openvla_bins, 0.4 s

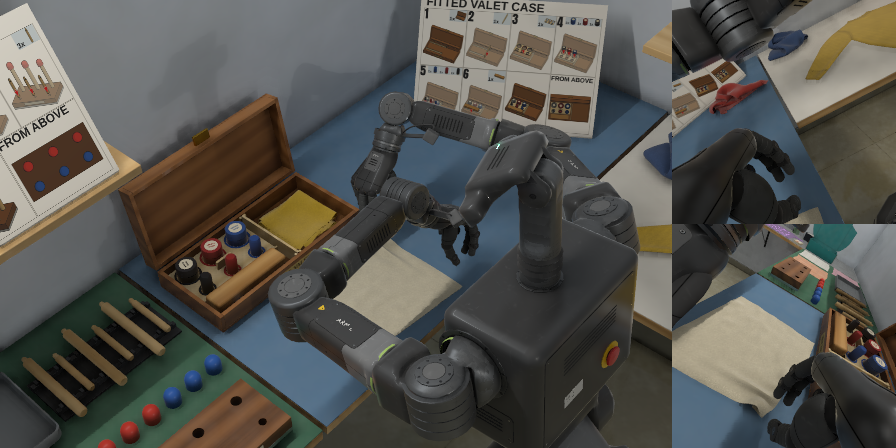R 99 -21 2086, 18 79 59, -68 53 -51, 22, tips 15 28 124, 24 66 126, 6 66 125, -10 40 66, -21 40 59. L 249 59 1986, 22 81 54, -68 53 -51, 23, tips 15 -28 124, 24 -66 126, 6 -65 125, -10 -40 66, -21 -39 60. Base. Camera 1496, -5 -72 -69

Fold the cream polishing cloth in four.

127 124 123 128 128 128 59 128 128 128 128 128 128 128 128 128 128 128 128 128 128 128 127 125 125 132 125 130 60 128 128 128 128 128 128 128 128 128 128 128 128 128 128 128 128 128 128
